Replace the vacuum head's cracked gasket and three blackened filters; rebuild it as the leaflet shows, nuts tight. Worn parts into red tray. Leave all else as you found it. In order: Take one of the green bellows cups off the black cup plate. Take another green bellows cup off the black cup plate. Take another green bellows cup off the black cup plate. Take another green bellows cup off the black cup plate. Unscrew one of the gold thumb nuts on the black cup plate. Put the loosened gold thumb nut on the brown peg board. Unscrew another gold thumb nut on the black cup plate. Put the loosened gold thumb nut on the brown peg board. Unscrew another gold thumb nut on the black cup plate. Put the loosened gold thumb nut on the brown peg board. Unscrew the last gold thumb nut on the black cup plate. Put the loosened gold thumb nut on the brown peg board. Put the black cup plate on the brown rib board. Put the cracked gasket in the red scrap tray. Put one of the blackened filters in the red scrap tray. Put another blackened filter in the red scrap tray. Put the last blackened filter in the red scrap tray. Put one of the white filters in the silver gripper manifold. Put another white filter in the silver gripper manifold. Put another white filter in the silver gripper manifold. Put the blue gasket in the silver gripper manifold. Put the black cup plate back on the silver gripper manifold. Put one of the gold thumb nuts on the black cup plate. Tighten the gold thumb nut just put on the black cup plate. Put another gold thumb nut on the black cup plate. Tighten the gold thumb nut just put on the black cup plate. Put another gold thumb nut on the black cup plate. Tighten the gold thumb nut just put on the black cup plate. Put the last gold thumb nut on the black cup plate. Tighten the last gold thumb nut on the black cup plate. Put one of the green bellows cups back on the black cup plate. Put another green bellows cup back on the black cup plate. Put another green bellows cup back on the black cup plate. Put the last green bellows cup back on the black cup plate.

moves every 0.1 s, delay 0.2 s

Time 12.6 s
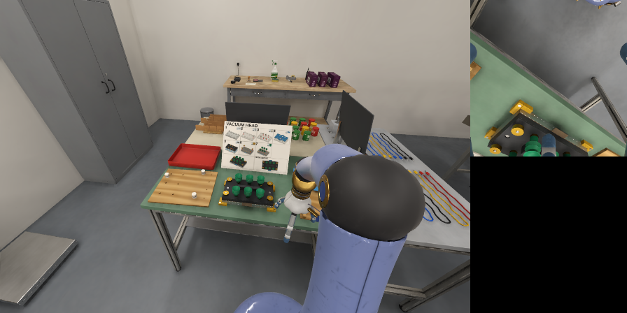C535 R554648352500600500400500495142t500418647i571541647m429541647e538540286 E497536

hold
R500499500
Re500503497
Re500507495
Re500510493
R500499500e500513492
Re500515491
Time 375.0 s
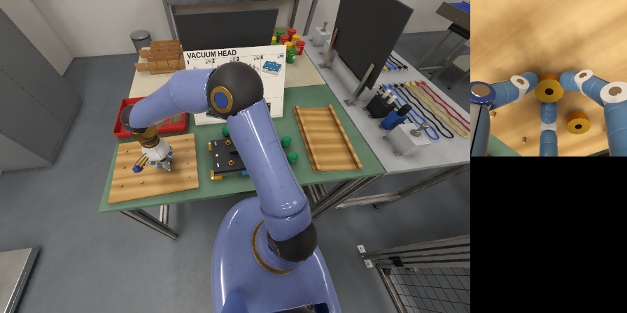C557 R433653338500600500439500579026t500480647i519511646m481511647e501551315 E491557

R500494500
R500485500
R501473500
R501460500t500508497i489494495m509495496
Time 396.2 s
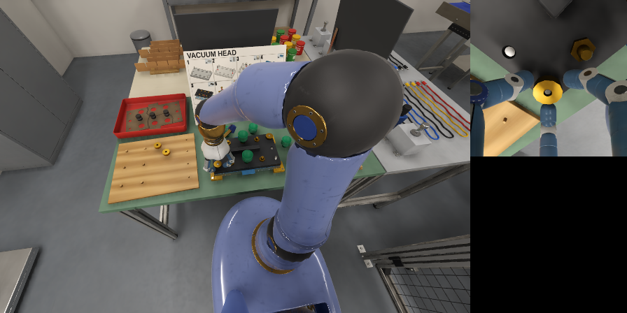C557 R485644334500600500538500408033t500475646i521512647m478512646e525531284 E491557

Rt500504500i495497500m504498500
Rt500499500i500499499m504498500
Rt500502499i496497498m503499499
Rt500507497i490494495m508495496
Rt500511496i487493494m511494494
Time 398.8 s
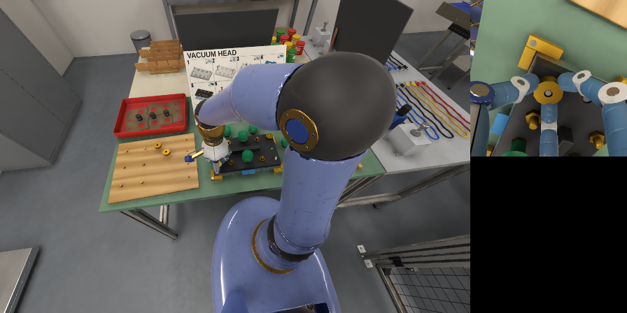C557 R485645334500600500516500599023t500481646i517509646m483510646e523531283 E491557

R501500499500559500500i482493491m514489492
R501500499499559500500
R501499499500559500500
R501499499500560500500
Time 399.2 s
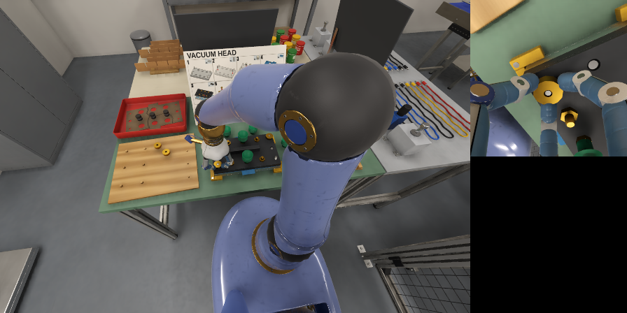C557 R485645334500600500586500550023t500480646i517510646m483510646e523531283 E491557

R501500499500560500500
R501500499500559501500
R500499499500555500500
R500499499500534500500
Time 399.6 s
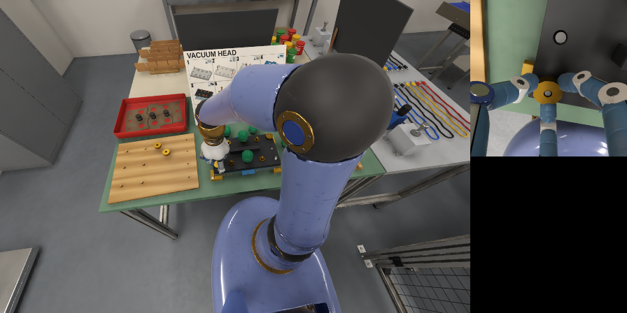C557 R485645334500600500593500464023t500480646i516510646m483509646e522531282 E491557

R500500499500512500500
hold
hold
R500499499500498500500t500509496i487495494m512493494
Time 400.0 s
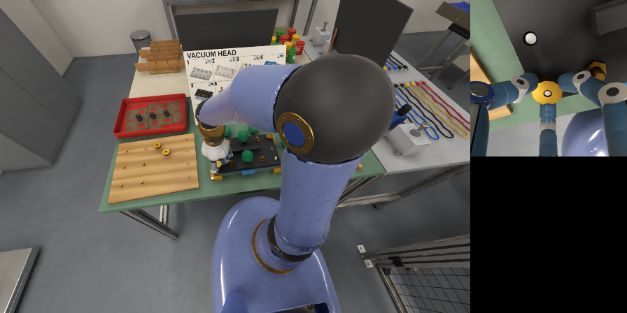C557 R485645334500600500578500437023t500480646i516510646m483509646e522531282 E491557

R500499499500496500500t500503499i495498498m504497498
R500500499500491500500t500499500i501500500m499500500
R500500499500484500500t500499500i501501500m499501500
R500500499500467500500t500498500i502501500m499501500
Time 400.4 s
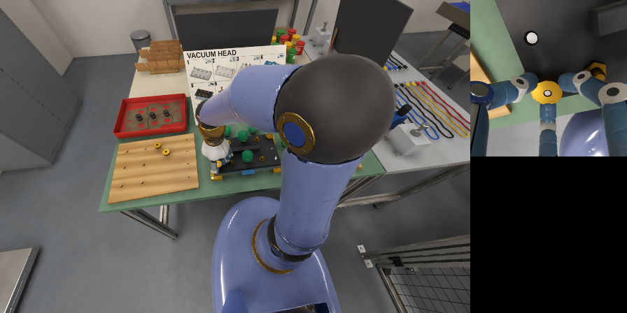C557 R485645334500600500582500442025t500479646i517510647m482509646e522531282 E491557

R500500500500450499500t500498500m498502500
R500499500500443499500t500497500i503501500m497502500
R500499500500442500500t500498500
R500500500500443500500
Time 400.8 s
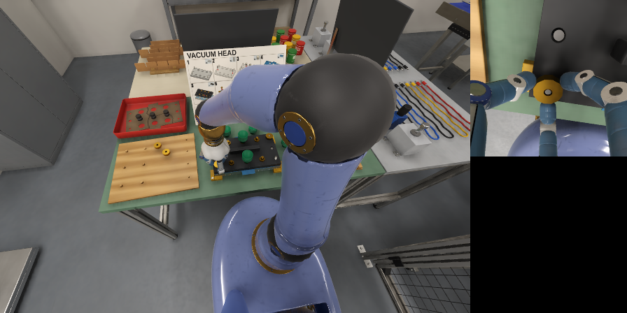C557 R485645334500600500600500504030t500476647i519512647m480511646e523531282 E491557

R500500500500443500500i502501500
R500500500500442500500
R500500500500442500500m499501500
R500500500500443499500t500499500
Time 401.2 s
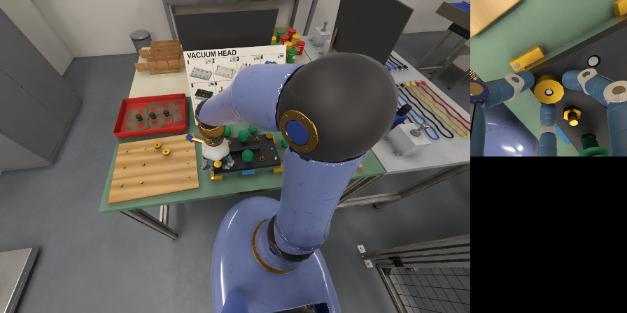C557 R485645334500600500561500579034t500475647i522513647m478512646e523531283 E491557

R500500500500442499500
R500499500500441500500
R500499500500443500500
R500500500500443499500
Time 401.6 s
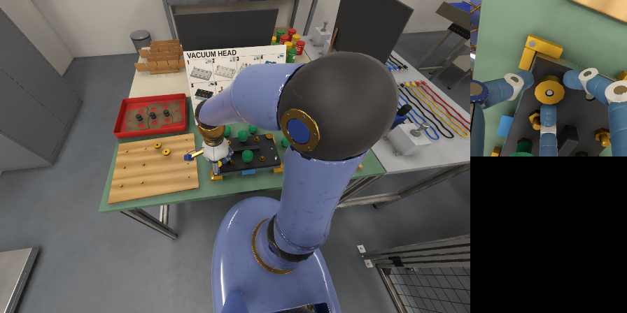C557 R485645334500600500479500598035t500474647i522513647m477513646e524531283 E491557

R500500501500442499500
R500500501500442500500
R500500500500443500500
R500500499500443499500
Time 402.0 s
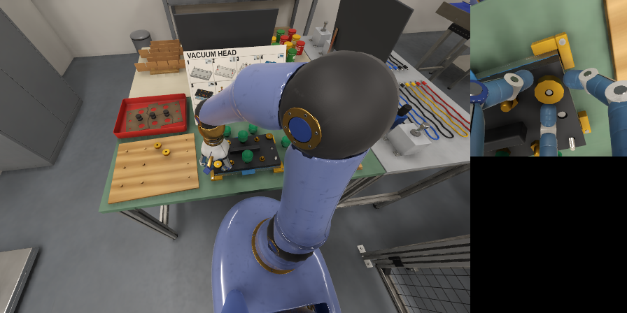C557 R485645334500600500412500547036t500474647i522513647m477513646e524531283 E491557

R500500500500443499500
R500500500500442500500
R501500500500442500500
R500499500500442500500
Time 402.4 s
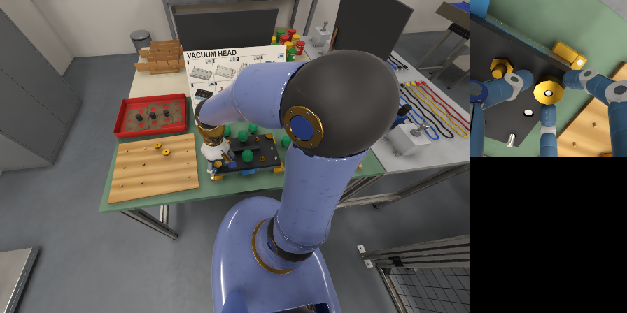C557 R485645334500600500407500463036t500474647i522513647m477513646e524531284 E491557

R500499500500442499500
R500500500500442499500
R500500500500442500500
R500500500500442500500
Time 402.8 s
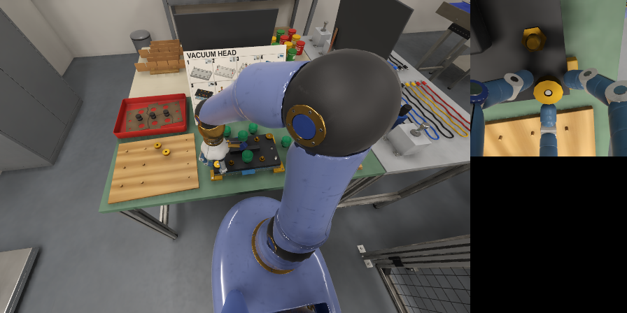C557 R485645334500600500468500405036t500474647i522513647m477513646e525531284 E491557

R501500500501446500500
R501500500500467500500
hold
R500500500500499500500
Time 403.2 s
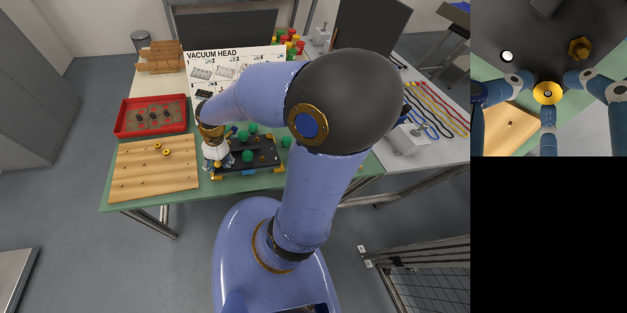C557 R485645334500600500539500408036t500474647i522513647m477513646e525531285 E491557

hold
Rt500503500i497498500m502499500
Rt500505500i495497500m504498500
Rt500505500
Rt500505500i495497500m504498500
